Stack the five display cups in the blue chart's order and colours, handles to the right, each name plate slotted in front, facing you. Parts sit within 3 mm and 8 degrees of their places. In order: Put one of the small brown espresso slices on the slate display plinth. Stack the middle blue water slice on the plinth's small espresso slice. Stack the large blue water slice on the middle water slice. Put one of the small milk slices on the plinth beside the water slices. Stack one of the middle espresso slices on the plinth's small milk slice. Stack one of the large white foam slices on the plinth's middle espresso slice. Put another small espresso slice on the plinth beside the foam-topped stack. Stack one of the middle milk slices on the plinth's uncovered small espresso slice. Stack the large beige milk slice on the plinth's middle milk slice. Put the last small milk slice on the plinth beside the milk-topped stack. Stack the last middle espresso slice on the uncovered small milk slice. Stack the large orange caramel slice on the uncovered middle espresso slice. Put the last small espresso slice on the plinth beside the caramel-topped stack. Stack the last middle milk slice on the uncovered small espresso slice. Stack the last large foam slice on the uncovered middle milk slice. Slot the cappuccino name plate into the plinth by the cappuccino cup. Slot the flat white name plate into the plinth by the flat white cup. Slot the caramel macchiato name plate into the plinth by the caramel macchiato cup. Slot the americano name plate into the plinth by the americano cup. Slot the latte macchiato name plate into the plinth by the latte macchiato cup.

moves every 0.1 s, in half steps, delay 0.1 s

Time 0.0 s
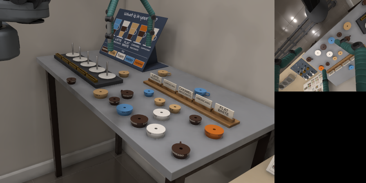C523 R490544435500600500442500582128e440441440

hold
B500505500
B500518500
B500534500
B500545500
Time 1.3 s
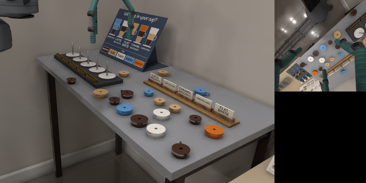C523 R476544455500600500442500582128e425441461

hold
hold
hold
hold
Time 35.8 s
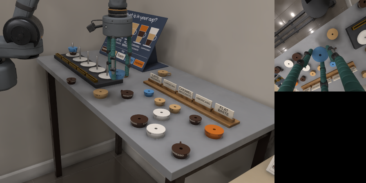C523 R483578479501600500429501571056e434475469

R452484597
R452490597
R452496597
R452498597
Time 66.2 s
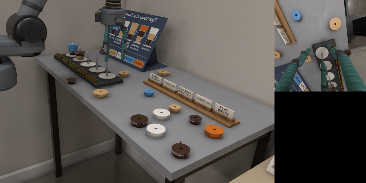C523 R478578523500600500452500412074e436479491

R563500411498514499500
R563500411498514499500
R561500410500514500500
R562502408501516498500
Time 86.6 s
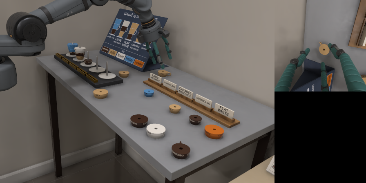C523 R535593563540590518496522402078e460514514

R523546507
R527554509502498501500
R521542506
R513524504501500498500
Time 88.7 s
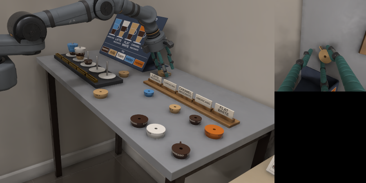C523 R541604565539590519496522402058e465527518

R491432500500504500500
R479410501500510500500
R456406503500518500500
R432416506499524502500e449424504
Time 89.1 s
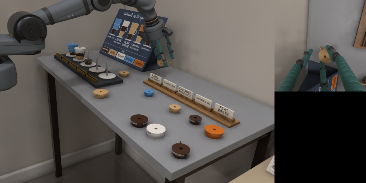C523 R539588565541590517491523403058e462519518

R413434508497526501500e440430503
R402450507499526502500e436432503
R394466510499526502500
R390478510499528502500
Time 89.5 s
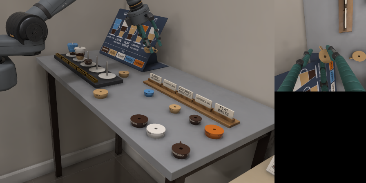C523 R520575567544589510473523406058e450503518

R387488511497528501500
R388494509496526503500
R387498511498526504500
R387502511499526502500
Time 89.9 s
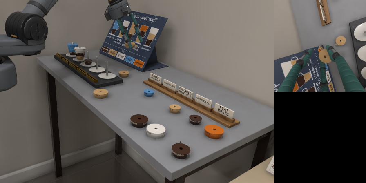C523 R496572570544590501456523413058e435493520

R385502510499526502500
R385502510499526502500
R387504511499526502500
R389504511497526501500
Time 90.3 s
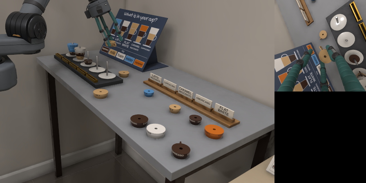C523 R472572572544590493440523424058e423489524

R392506511497524501500
R402508509499520502500
R428512506
R458514504499504502500
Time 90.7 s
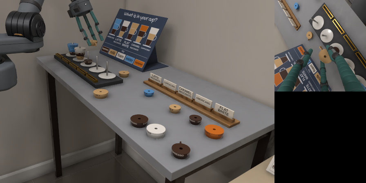C523 R450573574542590485428523434058e412488530

R481518502
R495518502
R500512500
R500504500
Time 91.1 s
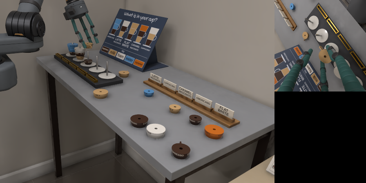C523 R447577575541590484427522435058e409489532

hold
hold
R500500500
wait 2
R502508501
R503518499
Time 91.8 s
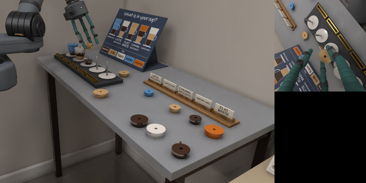C523 R447577575541590485428522435058e409489532

R503520499
R500520500
R500528500
R500538500e506520505
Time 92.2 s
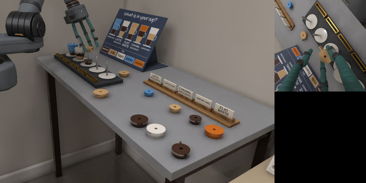C523 R447582575541590484428522435058e410491533

R500546500
R500546500
R500534500502500501500
R500520500502500501518
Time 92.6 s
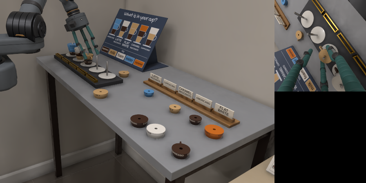C523 R447592575541590484427522435058e411495535

hold
hold
hold
hold
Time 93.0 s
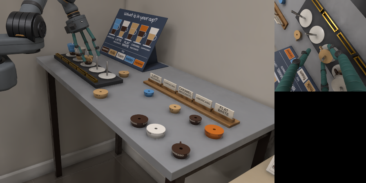C523 R447593575541590485427522435075e411496536

hold
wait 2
R500484500
R502466496
R506448474501504503500
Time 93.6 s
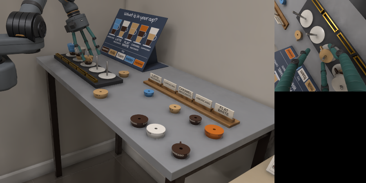C523 R447591575541590485427522435076e411496535

R513442446504506504497
R522454421509510509500
R528470404510514512500
R529484398511516514500
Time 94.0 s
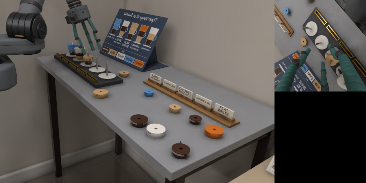C523 R450580562536592487423522440073e414487522

R526492399510516516500
R527494397508516515500
R529496398508516515500
R529500398508516515500
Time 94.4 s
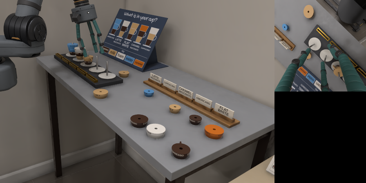C523 R456578539524597491414517451073e420479500

R527502397508516515500
R527506397508516515500
R529508398506516514500
R528514400506516514500
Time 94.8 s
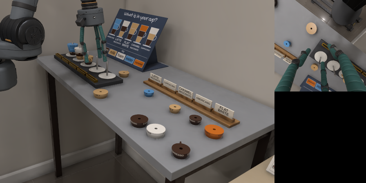C523 R462579517513599496408510463073e423475481

R526522403506516514500
R524534411504514513500
R521542428504512511500
R513542455
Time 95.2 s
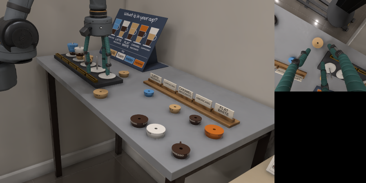C523 R467585497502600500404502473073e428476468

R505538480499502502500
R500530496
R500520500
R500510500
